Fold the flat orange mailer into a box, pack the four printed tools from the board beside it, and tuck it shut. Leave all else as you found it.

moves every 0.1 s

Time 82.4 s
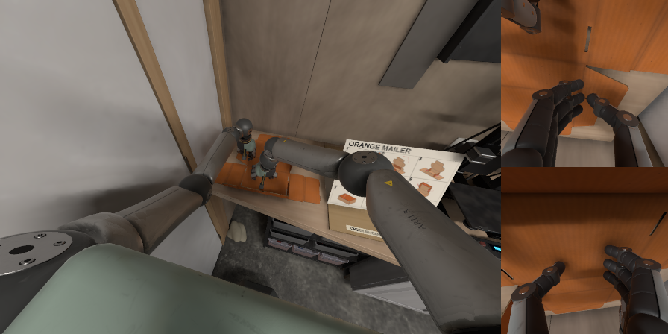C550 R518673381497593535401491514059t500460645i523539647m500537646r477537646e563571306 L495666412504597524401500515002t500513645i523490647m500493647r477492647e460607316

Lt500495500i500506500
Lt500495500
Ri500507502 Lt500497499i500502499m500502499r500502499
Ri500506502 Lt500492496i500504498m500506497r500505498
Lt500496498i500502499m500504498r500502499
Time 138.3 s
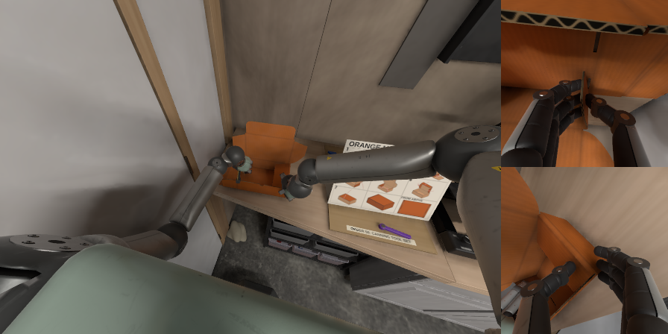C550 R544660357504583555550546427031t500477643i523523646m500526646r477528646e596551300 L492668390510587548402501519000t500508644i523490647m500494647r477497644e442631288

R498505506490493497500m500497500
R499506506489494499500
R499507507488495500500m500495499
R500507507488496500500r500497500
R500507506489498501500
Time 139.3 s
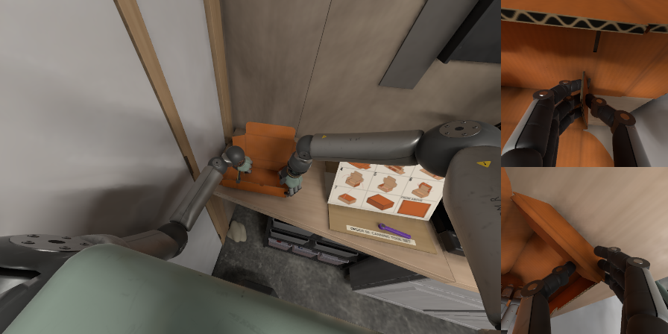C550 R544663360498597523558520421033t500478643i523523646m500528646r477528646e590550303 L492668391510587548402501519000t500508644i523490647m500494647r477497644e442631288

R500506502t500503500i500498500m500492499r500495500
hold
Rt500504499m500491498r500494499
Rt500504499i500499500m500493499
R500506502500500500500t500503500m500495500r500496500
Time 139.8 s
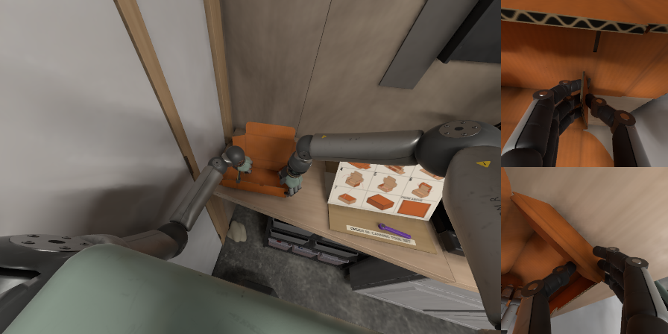C550 R544663360498597523558520421032t500478643i523521646m500528646r477528646e590551303 L492668391510587548402501519000t500508644i523490647m500494647r477497644e442631288

R498506504497498500500t500501500m500498500r500499500
R497506505495496501500t500499500m500499500r500500501
R499508504493497502500t500499500m500499500r500499500
R502510503492501502500t500496502i500500501m500499500r500500501
R504510500492507502500t500503500i500499500m500496499r500497499
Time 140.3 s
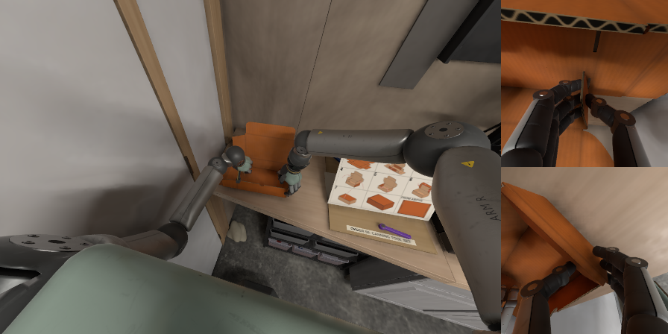C550 R543665360495599511560512421037t500477644i523521646m500532647r477531647e587552304 L492668390510587548402501519000t500508644i523490647m500494647r477497644e442631288

R506509497494510502500t500515495i500492498m500490498r500490498
R505508497497507501500t500526489i500487496m500484497r500483496
Rt500527487i500487495m500485497r500483496
R502504499t500523489i500489496m500485497r500483496
R501503500500502501500t500517492i500492498m500484496r500482496
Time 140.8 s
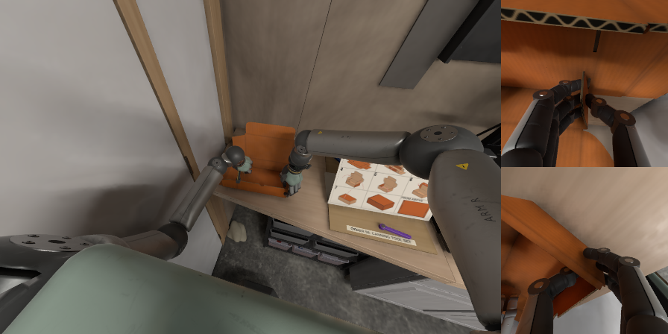C550 R544666359495600508554509416016t500491640i523506641m500525645r477525645e586554304 L492667390510587548402501519000t500508644i523490647m500494647r477497644e442631287

Rt500516493m500483496
Rr500482495
Rt500516492
Rt500517491
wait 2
R500505501499502494500
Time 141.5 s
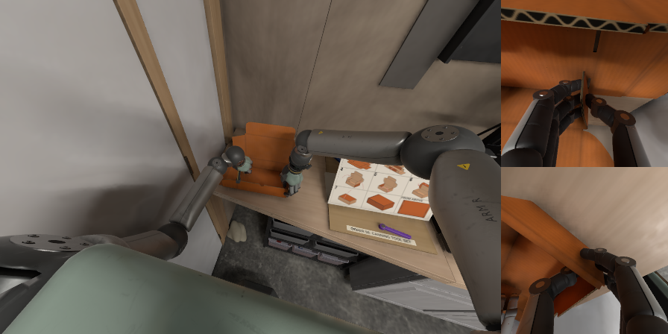C550 R544666359494600508553509416015t500491641i523503641m500524645r477524645e586554304 L492668390510587548402501519000t500508644i523490647m500494647r477497644e442631287

R500506501498502489500
R499507501497501488500
R500508501498501488500
R500508501498502488500
R501508501498502489500t500514493i500498499m500483495
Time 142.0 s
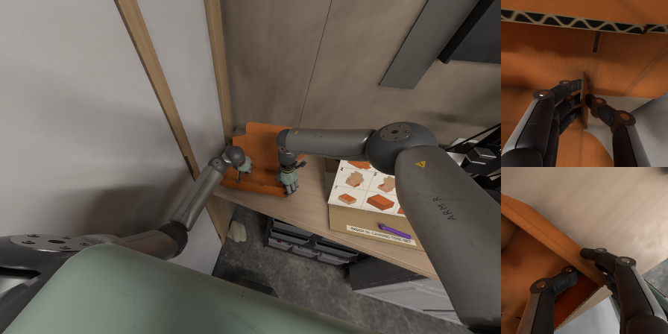C550 R544666359516599503554494416013t500493640i523503641m500523645r477523645e569555307 L492668390510587548402501519000t500508644i523490647m500494647r477497644e442631288

hold
Rt500515491i500499500m500485496r500485497
R502507501501502499500
hold
hold
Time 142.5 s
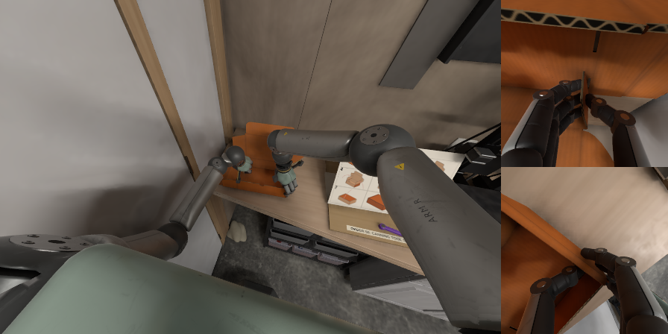C550 R544666360522598502553490416012t500494639i523504642m500524646r477523645e564556308 L492668390510587548402501519000t500508644i523490647m500494647r477497644e442631288

R502506500t500511494m500488497r500488498
R502505500t500504498i500499499m500496499r500496499
Rt500499500i500501500m500501500r500500501
R502504500r500501500
R502503500t500499500i500501500
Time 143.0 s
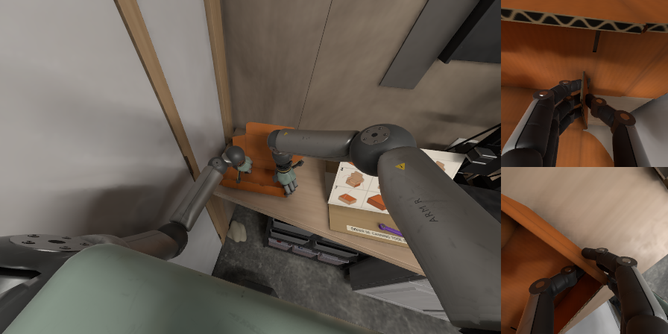C550 R544666359522598502553490416016t500493639i523505642m500526646r477526646e564556307 L492667390510587548402501519000t500508644i523490647m500494647r477497644e443631287

R503502500
R502500499503500503500t500498501i500502500m500501500r500501500
R502498499507500505500r500501500
R502496499509500505500t500498501r500500499
R501495499509500505500t500498500i500501500r500499500
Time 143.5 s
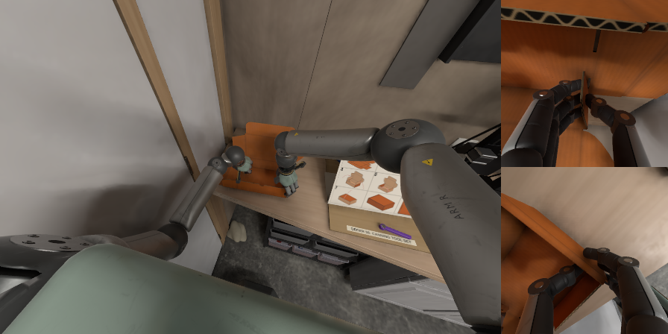C550 R544665359516598512554502416021t500490641i523507642m500528646r477528645e573553306 L492667390510587548402501519000t500508644i523490647m500494647r477497644e442631287

R501495498511501505500t500498500r500500499
R501495498514502504500t500499499m500500499r500499500
R501495497515502503500m500499499r500499500
R502495497515502504500t500500499i500501500m500499499r500499500
R502495497515503504500t500492501i500509502m500500499r500501500
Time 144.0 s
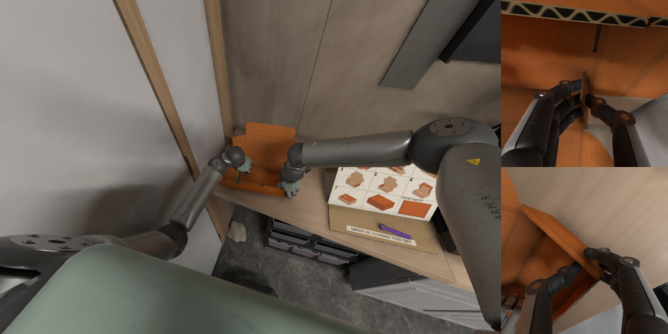C550 R544663358509592537550528418026t500486641i523508642m500530646r477530646e587550303 L492667390510587548402501519000t500508644i523490647m500494647r477497644e442631287

R502496497516503504500t500487503i500514503m500501500r500502501
R502497496516503504500t500485504i500513503
R502497496515504504500t500487503i500512502m500503500r500504501
R502498496513506504500t500494502i500508502
R502498497511507505500m500503500r500503500
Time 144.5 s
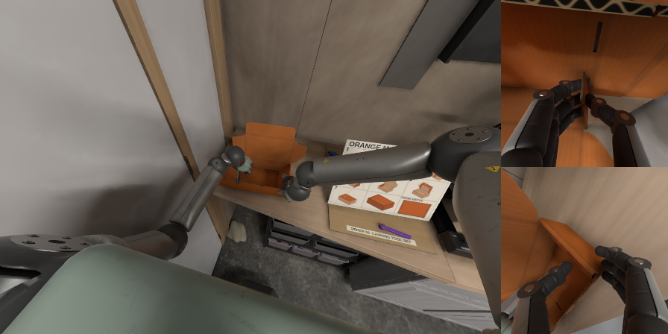C550 R545661357507580559542551425044t500471644i523525646m500533646r477535647e595552300 L492668390510587548402501519000t500508644i523490647m500494647r477497644e442631287

R502498497511507506500m500500501e515515493
R502498498511508506500e517522491
R503500498507508506500m500497500
R503500499504507506500m500497500r500498500
R503500499503507506500m500497500r500497500
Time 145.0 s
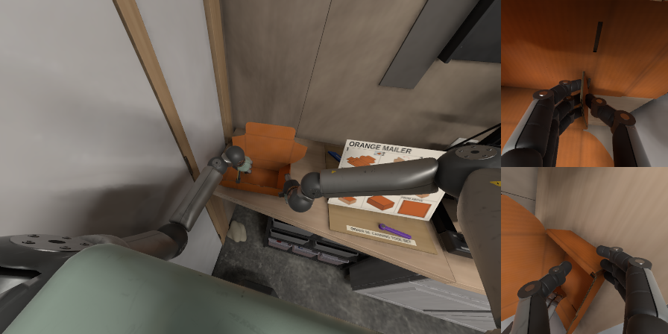C550 R546660355508571570523567429043t500471645i523527647m500532647r477538647e602559297 L492667390510587548402501519000t500508644i523490647m500494647r477497644e442631287

R502500499503506506500m500497500r500496500
R501500500502504504500m500497500
Rm500497500r500495500
hold
Rm500498500r500494500
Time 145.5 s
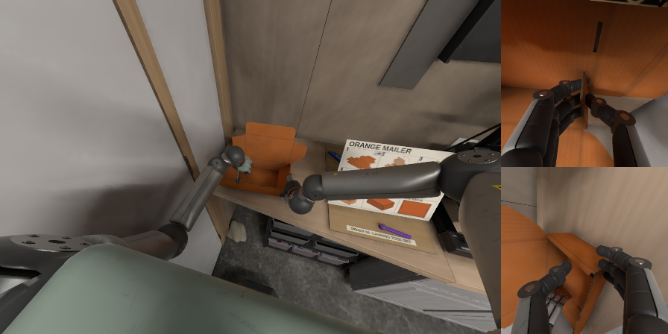C550 R546660355508570571517569430041t500471645i523527647m500529647r477537647e604561295 L492667390510587548402501519000t500508644i523490647m500494647r477497644e442631287

Rm500498500
Rr500493499
R500500501
Ri500499500r500496499
R499500502500496497500t500504499i500498499m500498499r500497499
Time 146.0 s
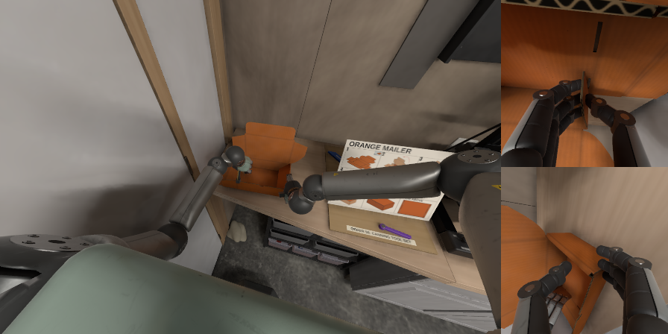C550 R546660355508570571517569430040t500471645i523527647m500528647r477536647e604561295 L492667390510587548402501519000t500508644i523490647m500494647r477497644e442631287

R499500503499492494500t500499500i500501500m500499500r500490500
R499500504498491492500t500499500r500489500
R498499505497490491500i500503500r500489500
R497500505496490491500r500489499
R496500506494490492500i500501500
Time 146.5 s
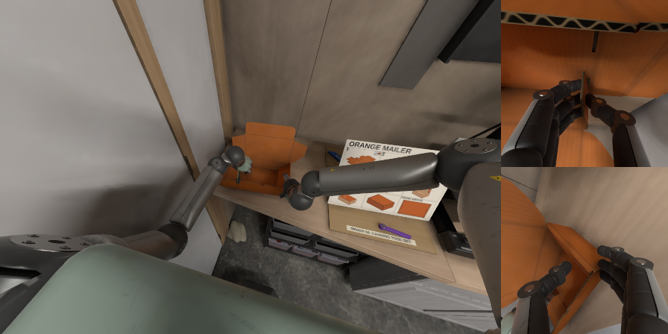C550 R546660357506573568540560431040t500471645i523528646m500529647r477531647e600556298 L492667390510587548402501519000t500508644i523490647m500494647r477497644e442631287

R495501506493490493500r500490498e494495503
R495501506493490493500t500498500i500501500m500500499e498500502
R495502507492490494500e497500502
R496502508490491496500r500491498e497497503
R496503508489492498500e495495503
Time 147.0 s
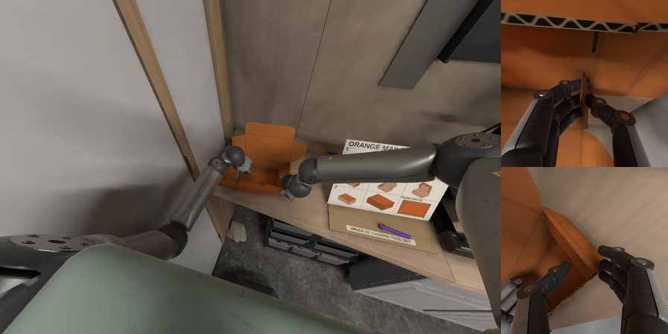C550 R544661358504584555558543431044t500469645i523529646m500531646r477529647e598554299 L492668390510587548402501519000t500508644i523490647m500494647r477497644e442631288

R495503508489493498500t500500501m500500501r500494499
R496504508489495499500t500503500i500499500m500498500r500497500
R497504507489497501500t500507499i500497500m500496500r500496500
R498505506489497502500t500500499i500499500m500495500r500499500
R498506506489498502500t500501500m500499500
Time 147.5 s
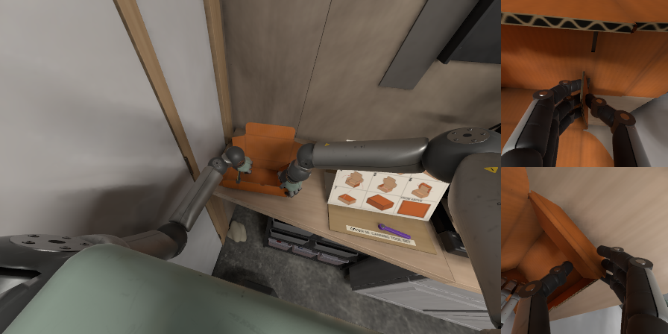C550 R543663360500594535564527428044t500472644i523528646m500534647r477530647e594553301 L492668390510587548402501519000t500508644i523490647m500494647r477497644e442631288

R499506505489501503500t500501500i500499500
R501506503489504504500t500509498i500496499m500494499r500494499
R503506499492507504500t500517495i500491498m500489498r500489498
R505505497496510504500t500525490i500486496m500484497r500484496
R504504497499508503500t500526488i500487496m500483496r500483495
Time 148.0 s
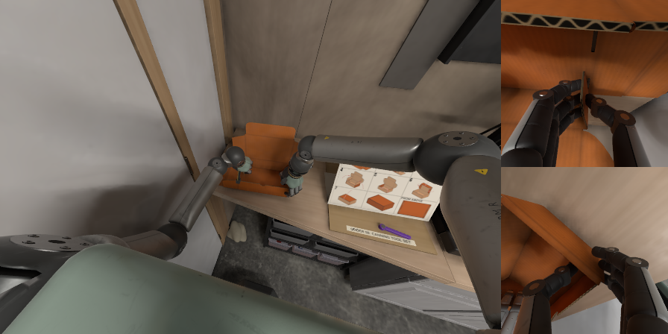C550 R545665360497598521553520418025t500485641i523517644m500527645r477524645e593555301 L492668390510587548402501519000t500508644i523490647m500494647r477497644e442631287

Rt500523490i500488497m500483496r500482495
R500501500t500516494m500485497r500482496
Rt500514495m500485497
Rt500516493i500497500m500484496r500481494
Rt500518491i500496499m500482495r500479493
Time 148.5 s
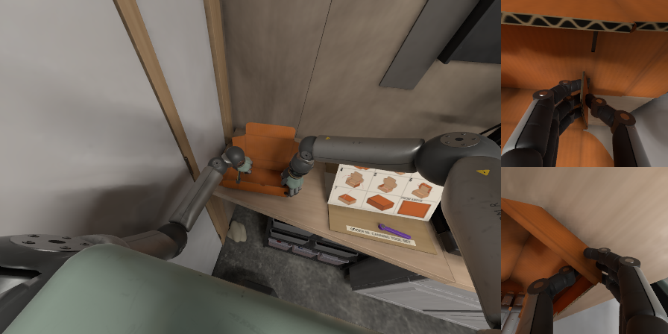C550 R545665359497598522553520417019t500489641i523507642m500525646r477522646e593556301 L492668390510587548402501519000t500508644i523490647m500494647r477497644e442631287

Rt500519491i500496500
Rm500482495r500479493
hold
hold
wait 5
R500504502494501500500
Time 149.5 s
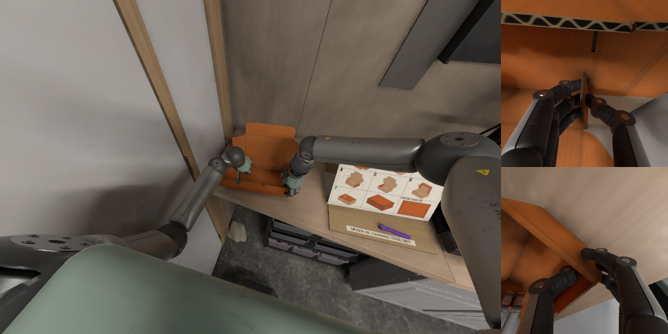C550 R545665359497598520553519417018t500489642i523504642m500524646r477522646e593556301 L492668390510587548402501519000t500508644i523490647m500494647r477497644e442631287

R500506503488501499500
R500507503486501498500
R500509503485501498500t500516492m500481494r500479492
R501510502486501498500
R501510502488501498500t500513494i500499499m500479493r500478491
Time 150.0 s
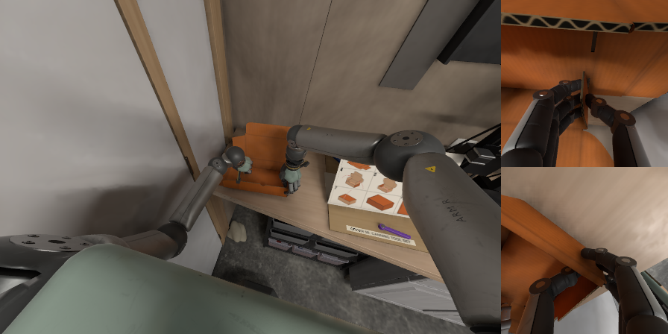C550 R545667360501600496555496416015t500493639i523504642m500525646r477521646e577558306 L492668390510587548402501519000t500508644i523490647m500494647r477497644e442631288

R501509501492502499500
Rt500515492i500500499m500483495r500483494
hold
hold
R501506498501496502500
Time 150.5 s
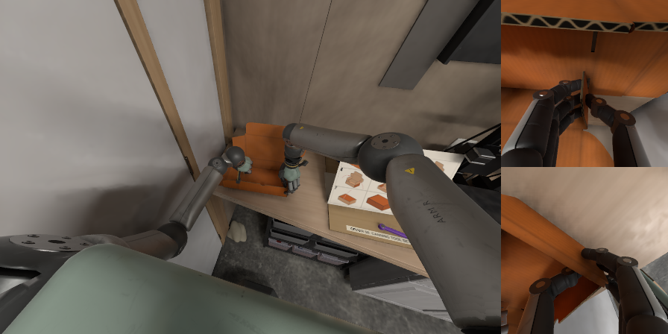C550 R545667361502600492556492417014t500494638i523505641m500526646r477521646e570560307 L492668390510587548402501519000t500508644i523490647m500494647r477497644e442631288

R500505497504491504500
R500504496505489504500
R499503496505489504500
R498502496505488504500i500497499m500484496r500486496 L501515496
R497501496505487505500 L500512496
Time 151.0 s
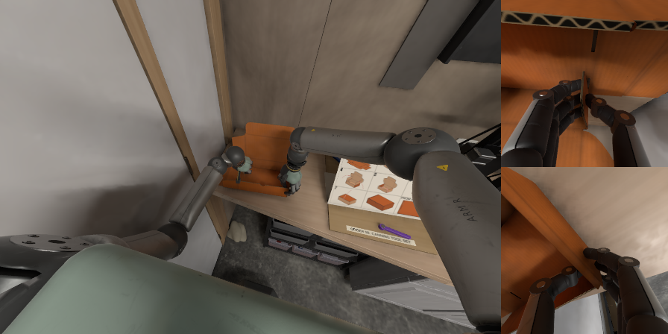C550 R545667359497600501573503432011t500494639i523508642m500523645r477516645e580556305 L492668390510587548402501519000t500508644i523490647m500494647r477497644e442631287

R497501496505487505500i500494498m500486496r500490497 L500510496
R496500496504488504500i500492497m500487497r500492497 L501508496
R496500496503492503500t500516491i500489496m500486496r500492497
Rt500517491i500487495m500486497r500493498 L501508496
hold
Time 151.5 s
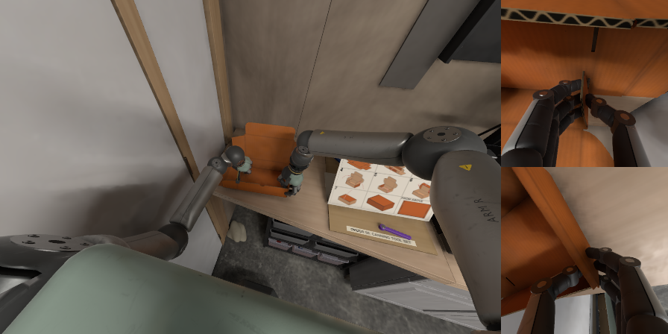C550 R544666357492600506581509443009t500495640i523510643m500521646r477513645e587554302 L492668389510588547402501519000t500508644i523490647m500494647r477497644e442631286

Ri500485494
Rm500486496 B500499500
B500490500
B500475500
Rt500518489i500484493m500485496r500492498 B500461500
B499455499
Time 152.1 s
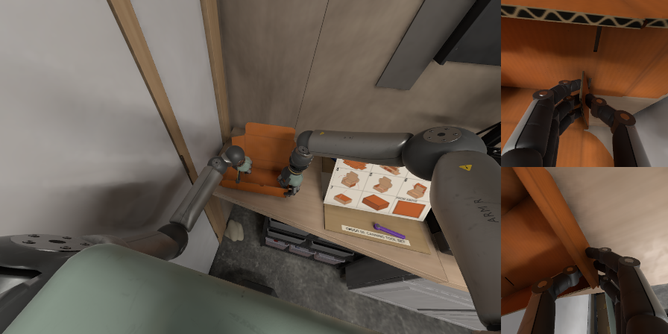C550 R545666357493600505581509443009t500495640i523510643m500521646r477513645e591554301 L493668389510588547402501519000t500508644i523490647m500494647r477497644e446631285

B499458498
R501501500 B500469498
B500487500
hold
R488501502500499499500t500519488i500483492r500493497
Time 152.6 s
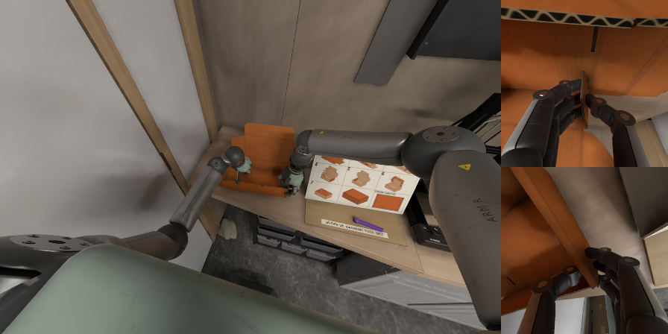C550 R543666358492600505581510442009t500495640i523510643m500521646r477513646e584554303 L490668389509588547402500519000t500508644i523490647m500494647r477497644e439631287

L496508498
hold
hold
hold
hold
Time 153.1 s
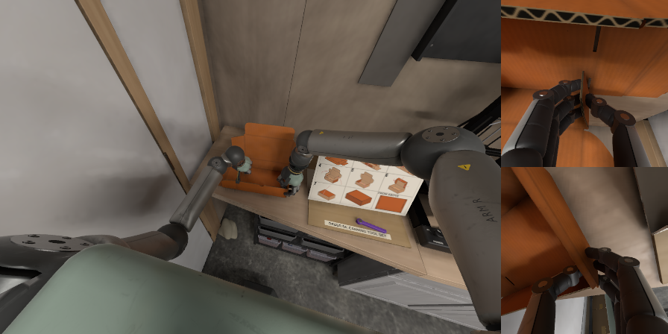C550 R543666357492600505581509443008t500495640i523509643m500520646r477512646e587554303 L492668389510588547402500519000t500508644i523490647m500494647r477498644e442631286

Ri500482491m500486496r500494498
hold
hold
R500502500 L502507497t500475485i500516492m500516492r500508496
R500503500 L501506498498501501500t500489495i500507497m500507497r500503498
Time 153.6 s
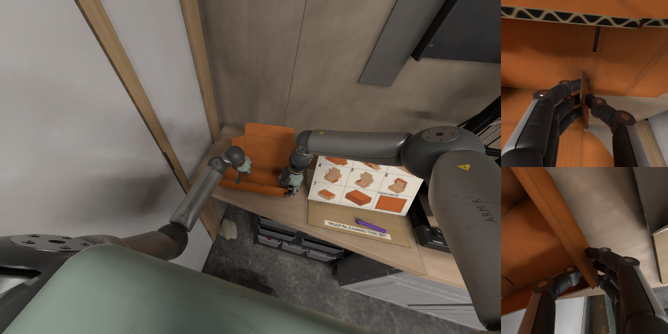C550 R544666357492600505581509443008t500495640i523509643m500520646r477512646e587554302 L492668389510588547402501519000t500508644i523490647m500494647r477497644e443631286

R500505500 L500506498497501501500t500501500i500500501m500500501r500499500
R500506500 L500505499i500499500m500499500
L499504500498501502500
Rt500519488i500482491m500487496r500495499 L499502501t500500499i500499499m500499499r500499500
L499501501498500501500t500502500i500498500m500498500r500498500
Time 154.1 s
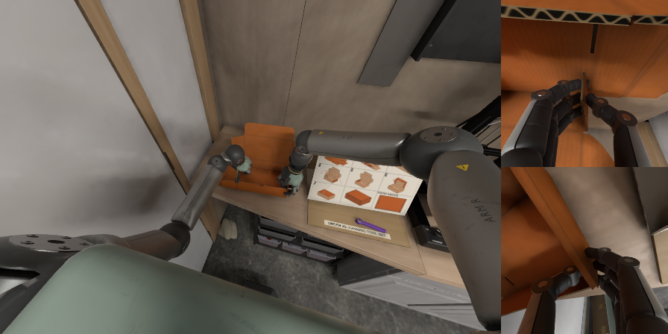C550 R544666358492600505581509443008t500495640i523509643m500520646r477512646e586554303 L491668389508589544402499520001t500511644i523487647m500492648r477495644e444630287

L498500502t500506500i500494499m500493499r500493500
L498499502t500512500i500492499m500488498r500486501
L498496501499499500500t500503500i500500499m500497499r500495501
L497487497501499500500t500503501i500499500m500497500r500495502
L496478493506500499500t500504500i500498500m500497500r500496501
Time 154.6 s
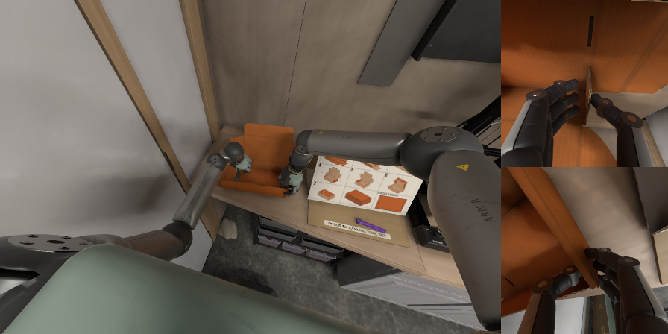C550 R543667357492600504581509443008t500495640i523509643m500520646r477512646e586554303 L489664389508589545402499519016t500518645i523483646m500484647r477486646e446630287

L494472489511498497500t500508500i500493500m500493500r500492501
L491471487514496495500t500510500i500490500m500490500r500489500
L492481486509494494500t500509500i500491500m500491500r500490500
L492492486502491493500i500495500
Rt500520488i500481490m500487497r500496499 L493496486498488492500
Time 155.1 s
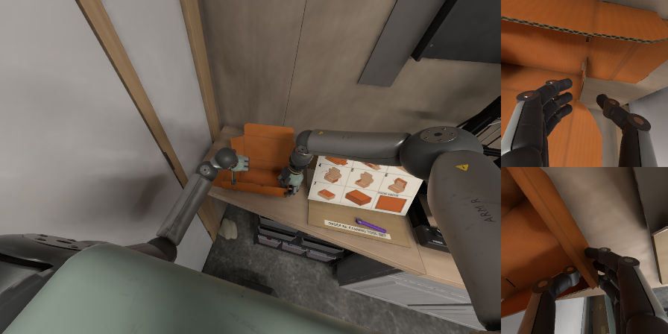C550 R544667358492600504582509443008t500495640i523509643m500520646r477512646e587554303 L486654382511581558401508508037t500528645i523473646m500473646r477473646e436634277

L492497484497486492500
L491497484498485492500m500499500
L491497484498485491500
L491497485498485490500
L492497485498485490500
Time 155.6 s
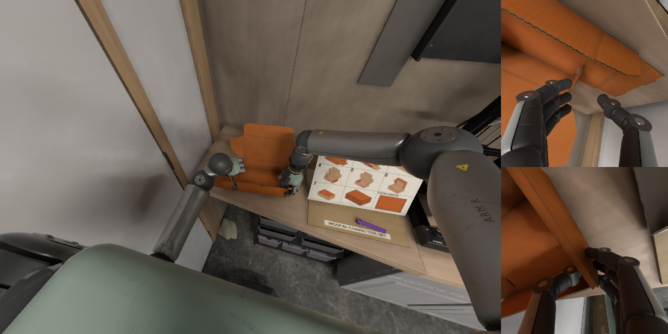C550 R544667358492600504582509443008t500495640i523509643m500520646r477513646e586554303 L481652374509581558405525479039t500529645i523473646m500472646r477473646e436637267

L492497486498486490500
L492498487498486490500
L492499487498485490500
L493500487499485490500
L493502488499486490500
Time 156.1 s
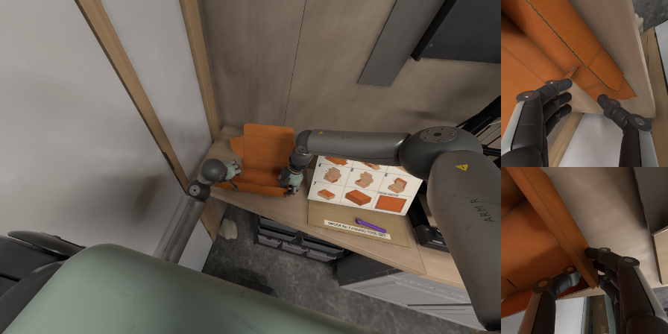C550 R544667358492600504582509443008t500495640i523509643m500520646r477513646e586554303 L477652366509581558421541454039t500529645i523473646m500472646r477473646e436638258

L493503490498486490500
L494504491498485490500
L494505492498485490500
L494507494497486490500
Rt500520487i500480489m500488497r500497500 L496508495497486490500
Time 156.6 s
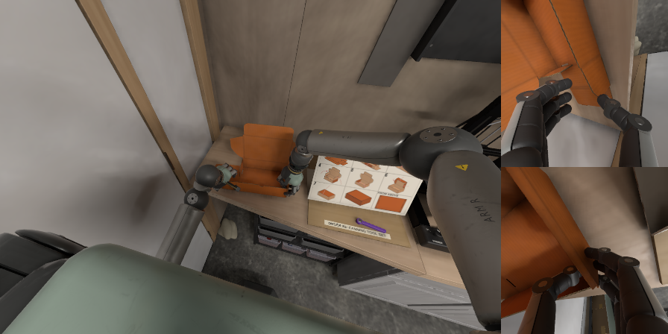C550 R544667358492600504582509443008t500495640i523509643m500520646r477513646e586555303 L473655362510582557446552434039t500529645i523473646m500472646r477473646e437639251

L497509497497486490500
L496511499497486490500
L498511501497486490500
L498511502497486490500
L499509502498488491500
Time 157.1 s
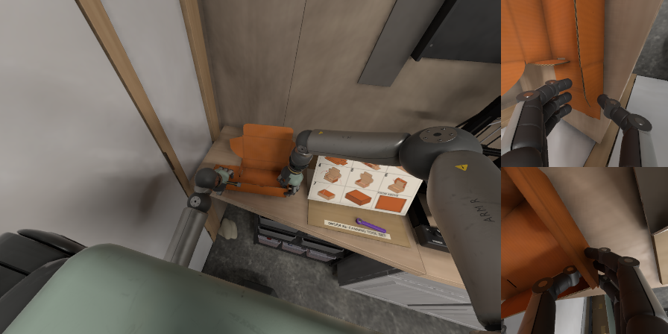C550 R544667358492600504582509443008t500495640i523508643m500520646r477513646e586555303 L472661362511583555476556420039t500529645i523473646m500472646r477473646e443639247

L500507501498491494500
L500503500499495497500
hold
L500500500
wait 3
L500499499
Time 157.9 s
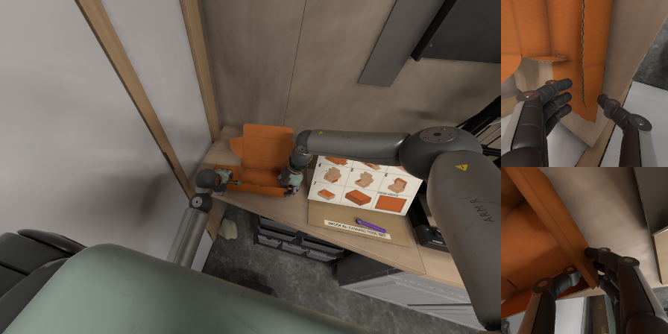C550 R544667358492600504582509443008t500495640i523508643m500520646r477513646e586555303 L472662363511583555484556419039t500529645i523473646m500472646r477473646e446639246

L501498498
hold
Rt500521486i500480488r500498500
L500500500
hold
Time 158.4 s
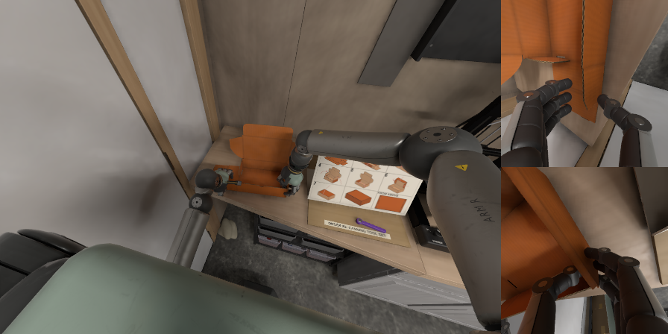C550 R544667358492600504582509443008t500495640i523508643m500520646r477513646e586555303 L472662362511583555484556419039t500529645i523473646m500472646r477473646e445639246

L498498497502499500500t500504500i500496500m500496500r500496500
R500506499 L493496492505496502500t500507500i500492500m500493500r500492500
R500507499 L490495488507494503500t500510500i500490500m500490500r500490500
R499508499 L489496486507494502500i500492500
L491498482505496502500
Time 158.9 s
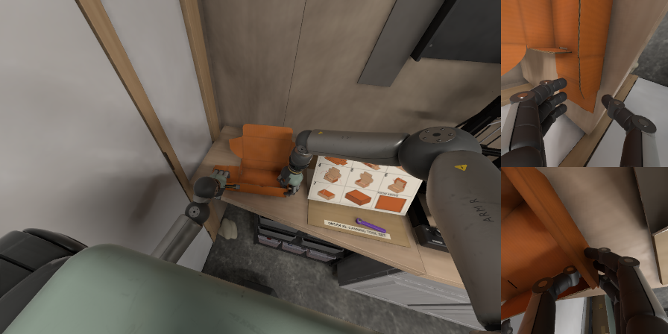C550 R544667358492600505582509443008t500495640i523508642m500520646r477513646e586555303 L468660358505578562488562423056t500537645i523464646m500464647r477464646e422635247

R500508499t500518490i500491498m500483494r500487494 L494501476501498501500
L497506477497499501500
L499511484493500501500
L499514494491500501500
L498516501491500501500
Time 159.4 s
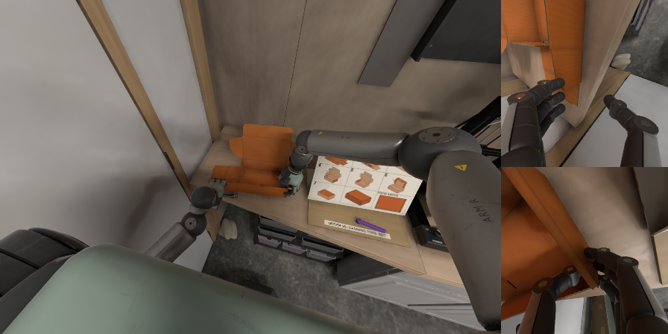C550 R544667358493600505582509443007t500495640i523508643m500520646r477512646e586555304 L466664349502582557488557418060t500539645i523462646m500462646r477462646e415633245

L497512510494500502500
L498506518497500501500
L502501525499501499500
L509500527499502497500
L516500525499503495500
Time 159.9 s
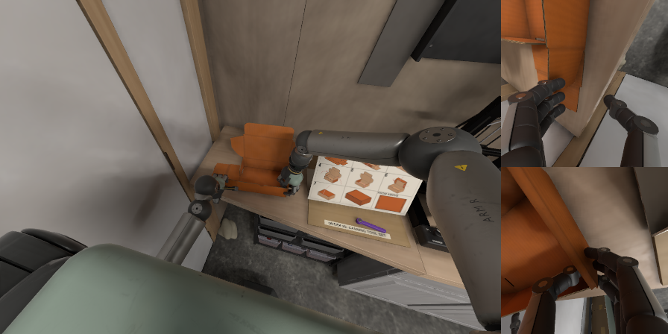C550 R544667358493600505582509443007t500495641i523508643m500519646r477511645e586555303 L467668359503586552487552415060t500539645i523463646m500462646r477462646e434638247

L522500521499503495500
L526500516500503495500
L526500510500503495500
L525500504500503495500t500499500i500500501
L523499499500503496500t500494500i500502500m500503500r500503500
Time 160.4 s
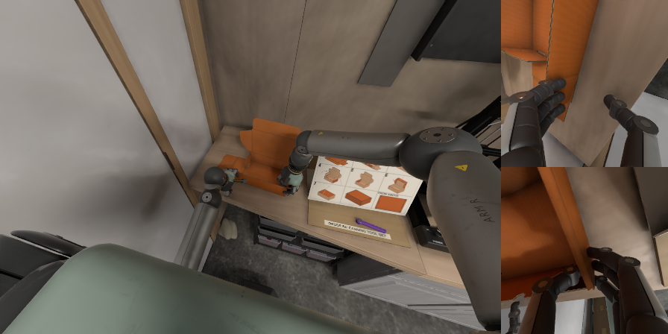C550 R544667358493600506581509443005t500494641i523511644m500517645r477506643e586555303 L479668366515585550488552415060t500539645i523464646m500462646r477462646e453639251

L519499495499502497500t500486498i500506499m500507499r500507499
L514499495499502497500t500475494i500512498m500514498r500513498
Rt500519489i500487496m500487496r500495498 L509499495t500476493i500513498m500514498r500514498
L505499495t500478493i500514498m500515498r500515498
L503498495t500510504i500497502m500499502r500499502
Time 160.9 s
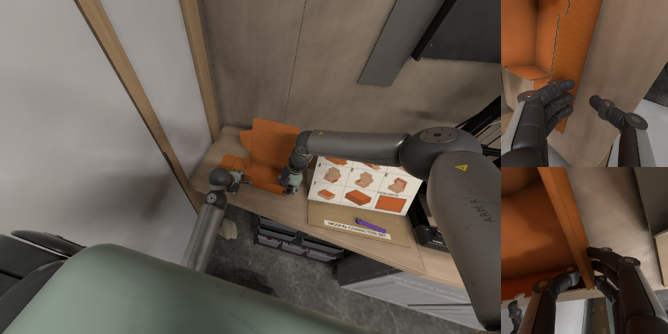C550 R543667358492600506581510443005t500494641i523511644m500517645r477506644e586555303 L486668364520585549487552415024t500517640i523477645m500475645r477475645e457639249

Rt500520488i500486495m500486495r500494497 L503498496m500495502
L503498498t500513506i500495502m500496502r500496502
L504498499
L504497499t500498501i500504500m500504500r500504500
L503498498t500497500i500502500m500502500r500502500
